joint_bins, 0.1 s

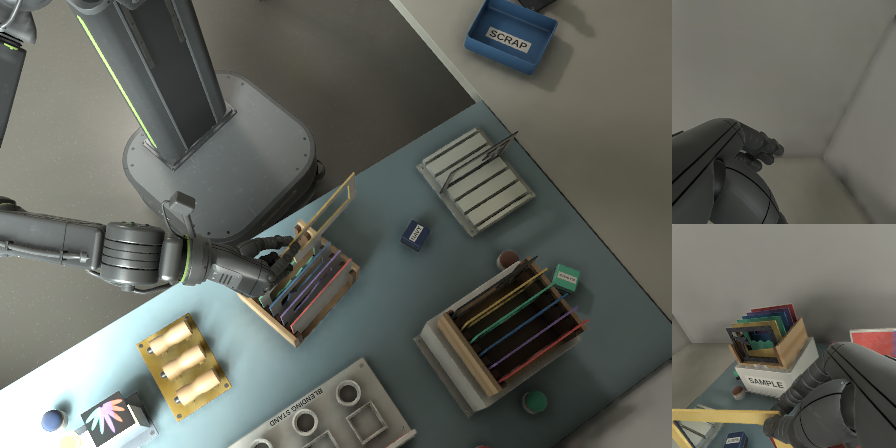R joints 33 63 -30 105 91 -40 48, 554 -220 217, 7 85 -52, 99 -10 -3, 0, tips 13 34 105, 14 45 106, 6 37 56, -8 35 51, -18 34 46. L joints -15 132 32 134 -124 74 -6, 511 260 414, 83 -24 -50, -29 -96 -2, 81, tips 13 10 103, 18 -89 104, 3 -89 105, -11 -90 102, -24 -88 86. Torso joints 709. Base. Camera 789 -379 1030, -24 26 -94, 75 66 -1

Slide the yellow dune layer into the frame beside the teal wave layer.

116 135 137 126 145 129 112 0 128 128 128 128 128 128 128 128 128 128 128 128 128 128 128 128 128 128 128 128 128 128 255 128 128 128 128 128 128 128 128 128 128 128 128 128 128 128 128 128 128 128
